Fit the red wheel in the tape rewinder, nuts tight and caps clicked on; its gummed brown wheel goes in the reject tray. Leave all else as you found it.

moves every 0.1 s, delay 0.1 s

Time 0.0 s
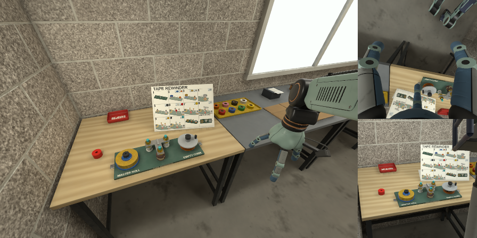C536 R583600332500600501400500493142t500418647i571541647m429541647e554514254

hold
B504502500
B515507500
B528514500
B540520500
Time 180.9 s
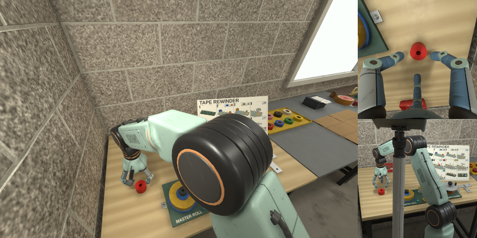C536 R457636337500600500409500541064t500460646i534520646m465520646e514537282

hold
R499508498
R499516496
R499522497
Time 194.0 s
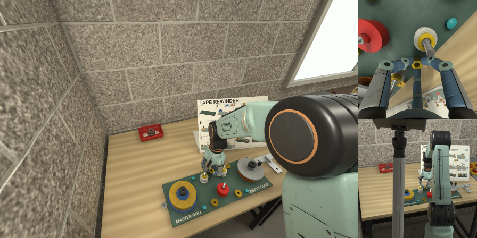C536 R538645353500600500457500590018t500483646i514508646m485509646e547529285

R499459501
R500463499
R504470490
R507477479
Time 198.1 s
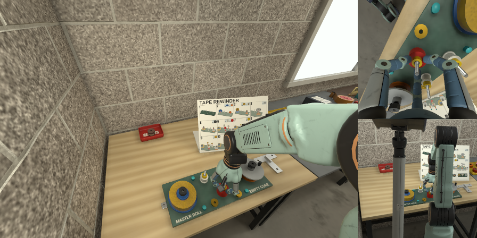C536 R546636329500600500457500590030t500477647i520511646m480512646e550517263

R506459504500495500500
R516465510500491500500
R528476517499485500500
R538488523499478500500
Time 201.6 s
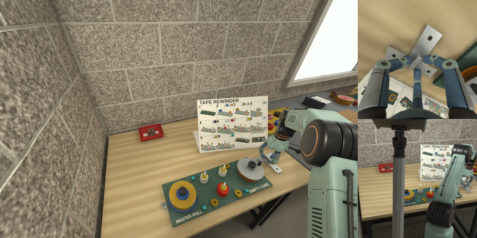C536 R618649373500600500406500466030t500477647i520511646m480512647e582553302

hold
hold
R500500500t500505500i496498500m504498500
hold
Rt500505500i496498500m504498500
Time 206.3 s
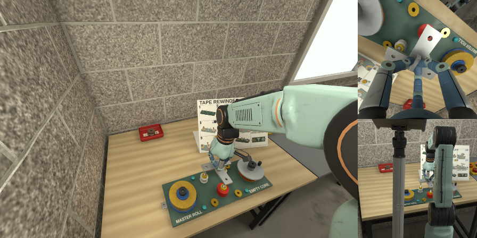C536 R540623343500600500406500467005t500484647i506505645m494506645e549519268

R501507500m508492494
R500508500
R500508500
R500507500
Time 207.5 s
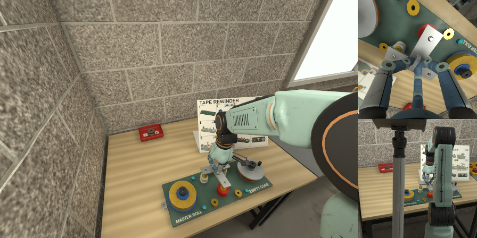C536 R541631343500600500406500467005t500484647i506506645m494506645e549520271

R501511499
R500509500
R500506500
hold
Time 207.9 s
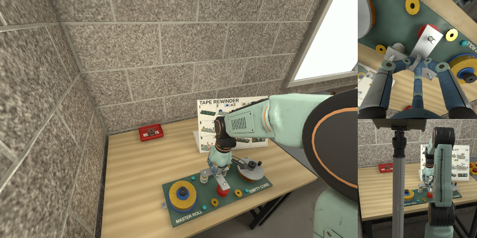C536 R541634343500600500406500467005t500485647i506506645m494506645e548521273

hold
hold
R501501500t500506497i495496497m505496497
Rt500499500i499500500m501500500
Rt500498500i502501500m498501500
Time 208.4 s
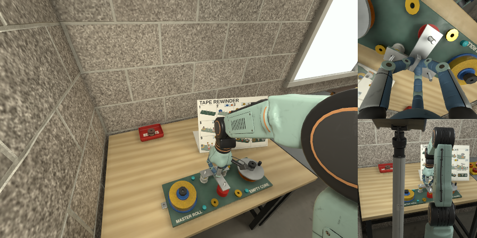C536 R541635343500600500406500467005t500485646i506506645m494506645e548521273

Rt500496500i504501500m496501500
Rt500490500i512505500m488505500
Rt500490500i517507501m482507501
Rt500493500i516507501m483507501
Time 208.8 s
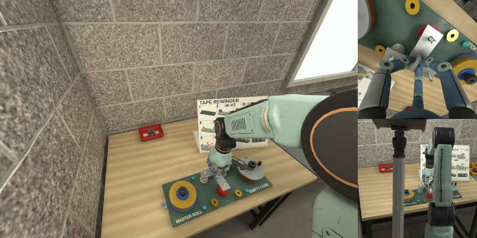C536 R541635343500600500406500467015t500480647i510509645m490509645e548521274

Ri508503501m492503501
Ri502500501
Rm501499500
R500496500
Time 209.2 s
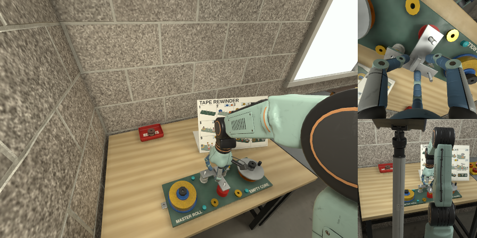C536 R541635343500600500406500467039t500473647i524514646m476514646e548521274

R500489500
R501481499500502500500
R503473498500505500500
R512472492500513500500
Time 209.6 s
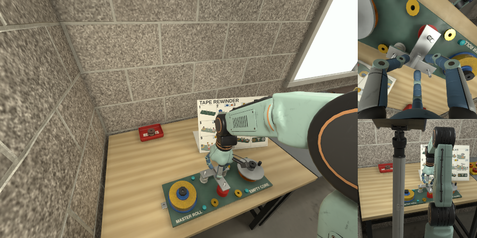C536 R541630343500600500405500468038t500473647i523513647m476514646e549520271

R525478483500526500500
R535488475500534500500
R539498472499538500500
R535509475499535499500
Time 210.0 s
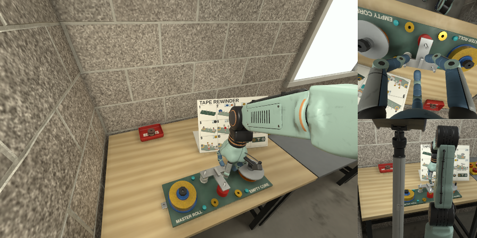C536 R551621336500600501400500503038t500473647i523513647m476514646e551515260

R526519482499527499500
R516527489500517500500
R506532495500508500500
R501528499
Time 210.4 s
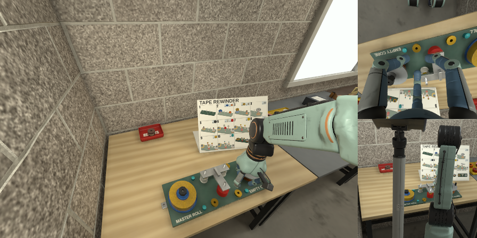C535 R563628328499600500410499543038t500473647i523513647m476514646e553515259

R499520500
R500511500
hold
hold
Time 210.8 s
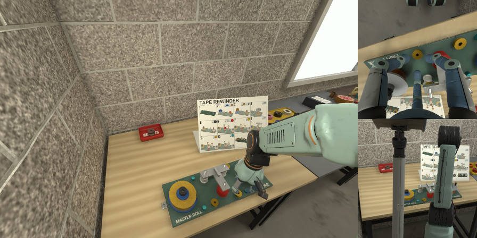C536 R563638327500600500411500545038t500473647i523513647m476514646e554517264

hold
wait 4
R500507500
R500514500
R500519500
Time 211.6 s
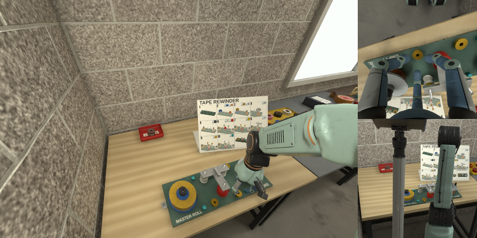C535 R563639327500600500411500545038t500473647i523513647m476514646e554517265

R500521500
R500517500
R500511500
hold
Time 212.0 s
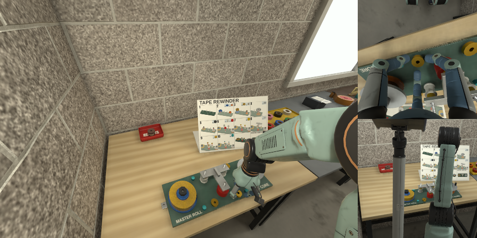C536 R563647327500600500411500545038t500473647i523513647m476514646e554520271

hold
hold
R500500500t500505500i496498500m504498500
hold
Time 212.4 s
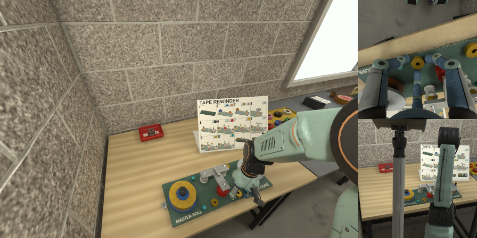C536 R563648327500600500411500545037t500474647i523513647m477513646e555520272

Rt500505500i496498500m504498500
Rt500505500i495497500m504498500
Rt500505500m504498500
Rt500501500i499500500m504498500
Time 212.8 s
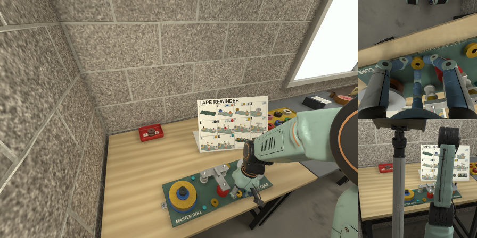C536 R563648327500600500411500545027t500479647i519511647m481511646e555520272

Rt500503499i496497498m503498499
Rt500509496i488493494m510494495
Rt500512495i485491492m513492493
hold
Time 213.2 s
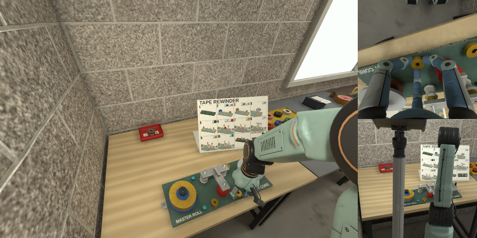C536 R563648327500600500411500545024t500480647i517510646m482510646e555520272

R500496500
R500490500
R500479500i487492494
R500465500
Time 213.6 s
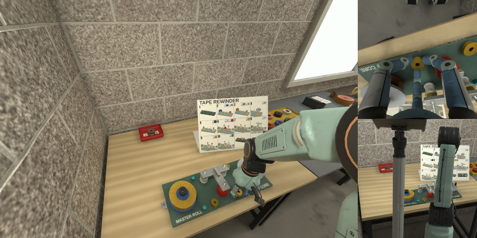C536 R563643327500600500411500545024t500481647i517510646m482510646e554519268

R499457501500496500500
R498456501500491500500t500512494i485490492m515492492
R496465501499479500500t500514493i484489491m516491491
R491477502499465500500t500515493i482488490m518490490
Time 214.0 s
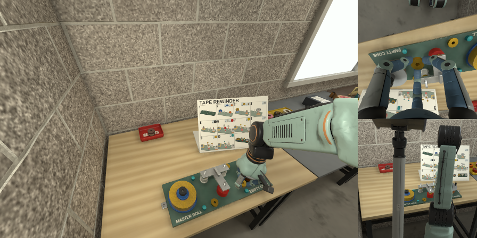C535 R562625328500600500404500529023t500481646i517510646m483510646e553514257

R487487503500456500500
R485493502500453500500
R484496502500453500500
R484498503500454501500
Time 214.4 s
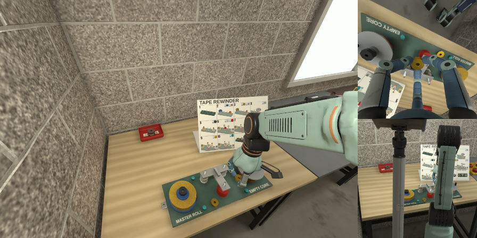C536 R557621328500600500405500469023t500481646i517510646m483510646e552514255

R484500503500454501500
R484502502500454500500
R485505502500456500500
R488508502500463501500
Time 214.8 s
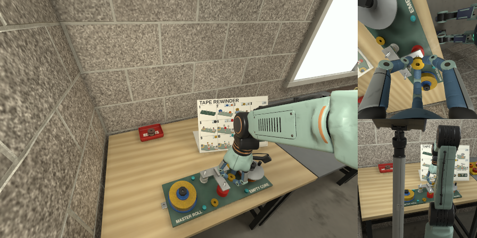C536 R549622329500600500448500415023t500481646i517510646m483510646e551514256

R492509501500472501500
R496508500500482500500
R499505500500490500500
Rt500510495i487492493m512493494
